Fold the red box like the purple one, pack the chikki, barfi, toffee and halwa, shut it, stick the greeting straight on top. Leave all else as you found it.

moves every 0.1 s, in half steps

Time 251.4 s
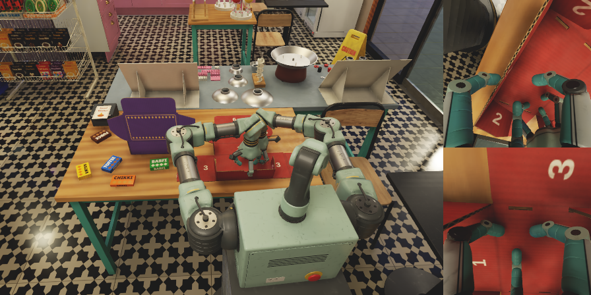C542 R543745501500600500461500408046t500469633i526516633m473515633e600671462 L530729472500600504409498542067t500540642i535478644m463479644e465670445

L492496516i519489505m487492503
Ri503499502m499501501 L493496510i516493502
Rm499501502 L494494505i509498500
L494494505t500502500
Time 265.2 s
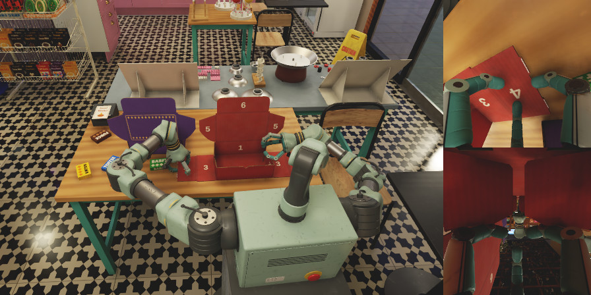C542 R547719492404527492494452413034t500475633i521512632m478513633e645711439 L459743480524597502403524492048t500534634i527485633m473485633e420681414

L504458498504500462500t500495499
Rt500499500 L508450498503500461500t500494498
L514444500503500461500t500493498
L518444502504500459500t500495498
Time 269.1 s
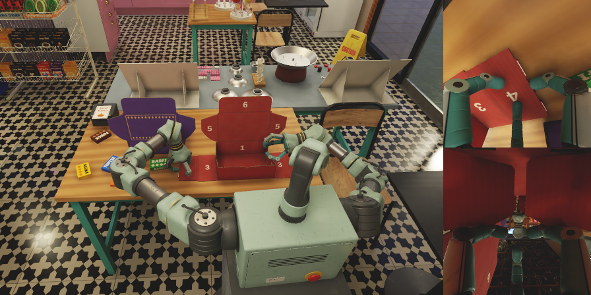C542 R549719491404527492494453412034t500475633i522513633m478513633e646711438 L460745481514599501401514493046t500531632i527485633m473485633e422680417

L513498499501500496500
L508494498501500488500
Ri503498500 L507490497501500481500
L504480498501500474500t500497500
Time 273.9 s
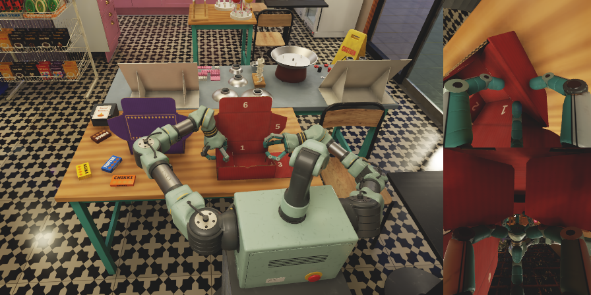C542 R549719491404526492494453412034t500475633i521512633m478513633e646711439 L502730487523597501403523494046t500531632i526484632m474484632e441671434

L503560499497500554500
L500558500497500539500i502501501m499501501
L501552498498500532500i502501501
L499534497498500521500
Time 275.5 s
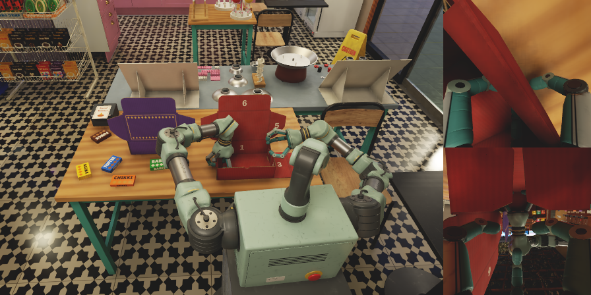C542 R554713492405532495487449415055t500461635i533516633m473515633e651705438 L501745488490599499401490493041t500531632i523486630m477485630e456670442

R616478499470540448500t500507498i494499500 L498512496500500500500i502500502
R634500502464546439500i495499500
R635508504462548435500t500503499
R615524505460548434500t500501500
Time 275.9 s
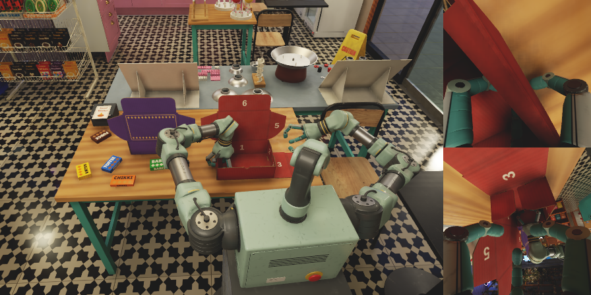C542 R577712493423563509448445435047t500468633i528515633m473515633e664688432 L501745488490599500401490493041t500531632i523486630m477486630e456671442

R590542506459550431500 Lm497499502
R564562505459552431500
R548576504459552431500
R537592503462548435500
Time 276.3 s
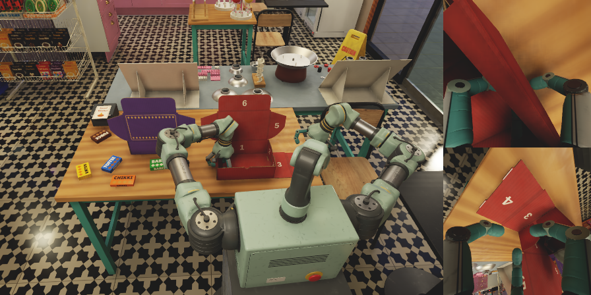C542 R593723494459591509412463470047t500469633i527515633m473515633e662678436 L501745488490599500401490493041t500531632i523486630m477485630e456671442

R529602503467542442500
R519596501478528461500 Li502500502m498500502
R510580500
R501548498 Li501500502
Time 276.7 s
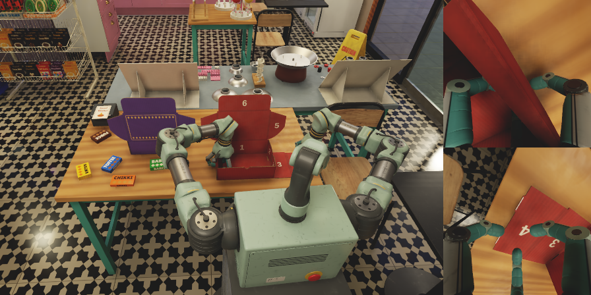C542 R598741494485599499401485493047t500469633i527515633m473515633e654679443 L501745488490600499401490493041t500531632i523486630m477486630e456671442

hold
hold
hold
R498498499
hold
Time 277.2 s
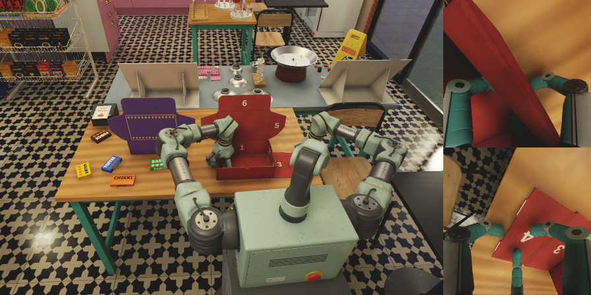C542 R598743494485599499401485493047t500469633i527515633m473515633e654681443 L501745488490599500401490493041t500531632i523486630m477486630e456671442

R495504497
R491508496
R486508495
R487504498
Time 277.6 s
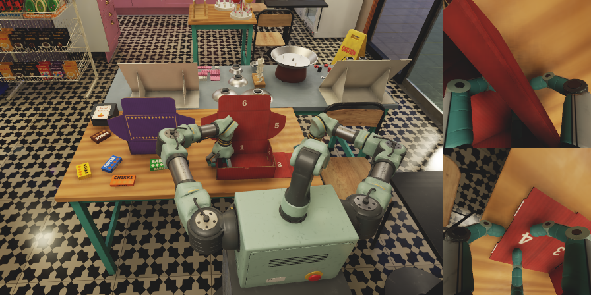C542 R597745494485599499401485493046t500469632i527515633m473515633e654682443 L501745488490599500401490493041t500531632i523486630m477486630e456671442

R487502498
R487500498
R488500497
R489498498499500504500
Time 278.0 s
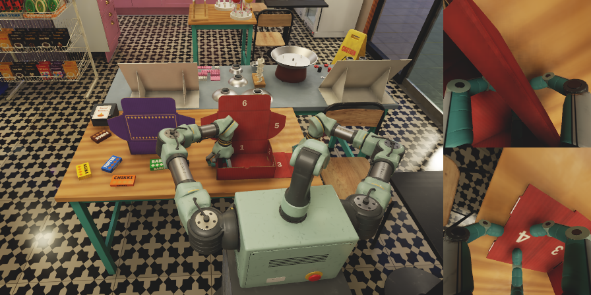C542 R595745494486599499401486493047t500468632i527515633m473515633e653682444 L501745488490599500401490493041t500531632i523486630m477486630e456671442

R491494496498500511500t500502500
R492488497498500518500
R495478497498500528500t500504500
R497468498498500535500t500505499
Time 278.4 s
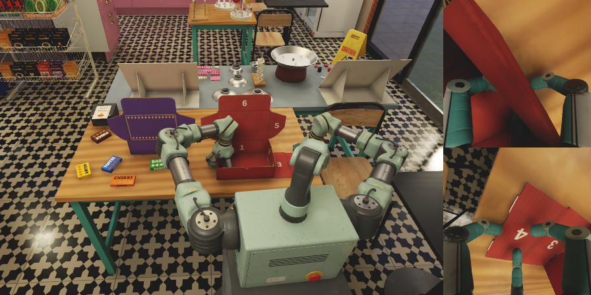C542 R595742494474597498404474494049t500465634i527515633m473515633e655683442 L501745488490599499401490493041t500531632i523486630m477486630e456671442

R494456498497500539500t500506498
R489450498497500539500t500507498
R482446498497498539500t500508497
R476446496498498542500t500509497
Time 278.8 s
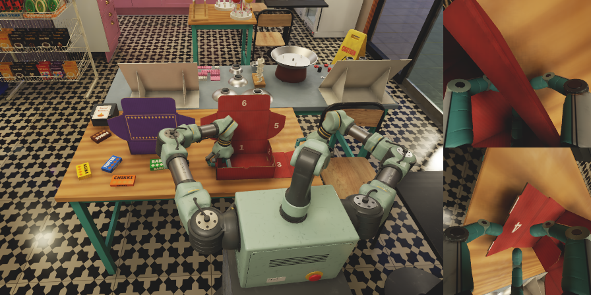C542 R594734494452588497412452494048t500466633i527515633m473515633e660685437 L501745488490599500401490493041t500532632i523487630m477486630e456671442

R472448495496498548500 Li502499502
R469454496497500554500t500508498
R469464496495500557500
R473472496496500555500t500502501
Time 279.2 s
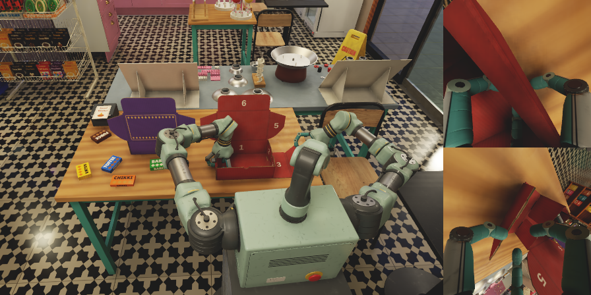C542 R589726493430572495429430495042t500475629i527515633m473515633e663689434 L501746488490600500401490493041t500532632i523487630m477486630e456671442

R482480498497500554500t500499503
R489488498497500547500t500497504
R494494498498500532500t500495504
Rt500494504
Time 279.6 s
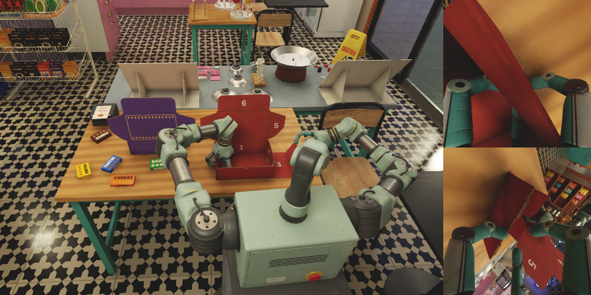C542 R587723493413548494452412497042t500475631i527515633m473515633e663696431 L501746488490599500401490493041t500532632i523487630m477486630e456671442

Rt500493504
Rt500492504
Rt500491504
Rt500491504
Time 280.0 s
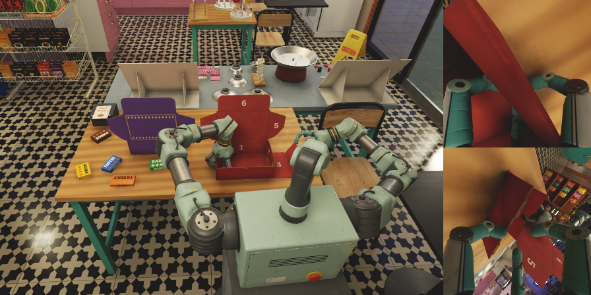C542 R587722493412548494453412497044t500473631i527515633m473515633e663697431 L501746488490599500401490493041t500532632i523487630m477486630e456671442

hold
Rt500492504
Rt500492504
R498510499
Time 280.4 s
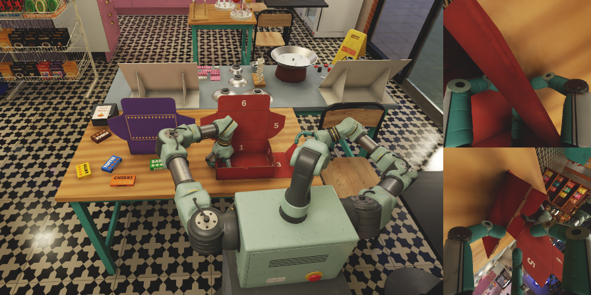C542 R587722493412548494452412497045t500471631i527515633m473515633e663697431 L501746488490599500401490493041t500532632i523487630m477486630e456671442

R503516499t500492504
R501528498
R501526498501498503500t500499501
R494516498501500503500t500501500
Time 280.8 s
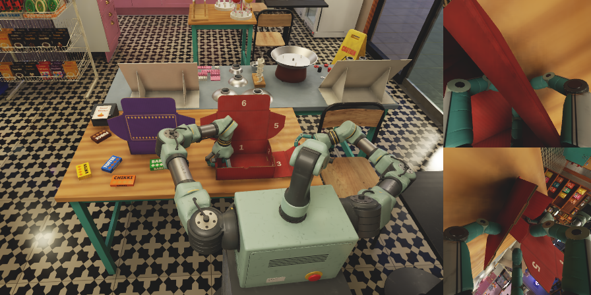C542 R588727493412547493453412497050t500464635i527515633m473515633e663698431 L501746488490600500401490493041t500532632i523487630m477486630e456671442

R488496497501500506500t500502500
R481472497499500512500t500503500
R478454497498500521500t500503500
R472440498499500530500t500503501
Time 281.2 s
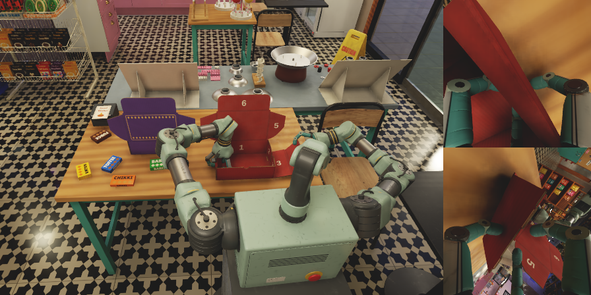C542 R585722493408539493461408498048t500466635i527515633m473515633e662700431 L501746488490600500401490493041t500532632i523487630m477486630e456671442

R466432496498500535500t500503501
R453430495497500537500t500503500
R446436495496500534500
R457456495499500523500
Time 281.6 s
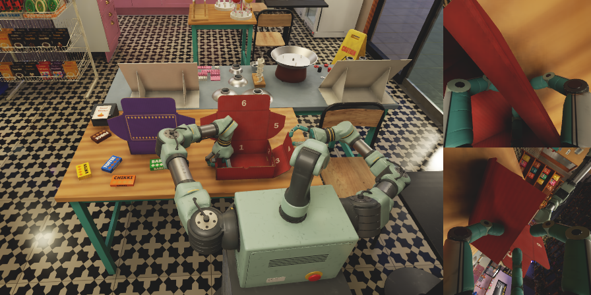C542 R578711493402520493480402499047t500468636i527515633m473515633e660703431 L501746488490599500401490493041t500532632i523487630m477486630e456671442

Rt500502500
hold
Rt500501500
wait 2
Rt500499500
R497498498
hold
Rt500499499
